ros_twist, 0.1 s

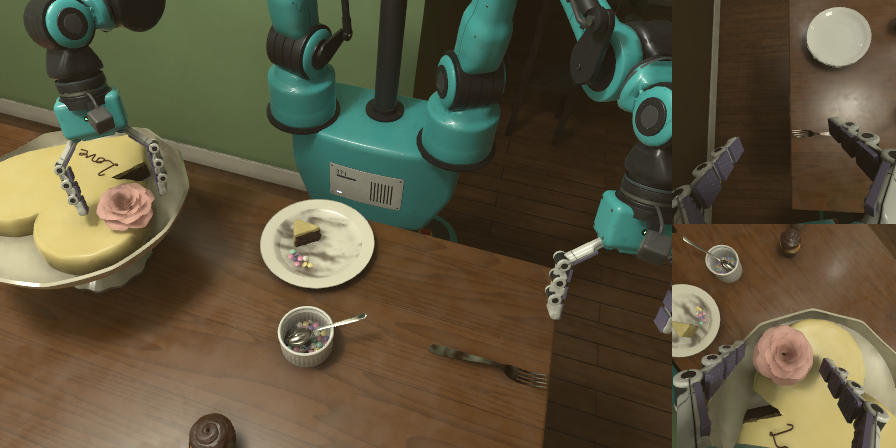R 543 -258 215, 26 22 -94, 65 -76 0, 104. L 532 431 233, 37 7 -93, 19 -98 0, 116. Camera 964 234 806, -62 -22 -76, -34 94 0

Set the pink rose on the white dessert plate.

right_twist: {linear: {x: 0.007, y: 0.002, z: -0.023}, angular: {x: 0.00, y: 0.00, z: 0.00}}
right_gripper: {position: 0.104}
left_twist: {linear: {x: 0.000, y: 0.000, z: 0.000}, angular: {x: 0.00, y: 0.00, z: 0.00}}
left_gripper: {position: 0.116}
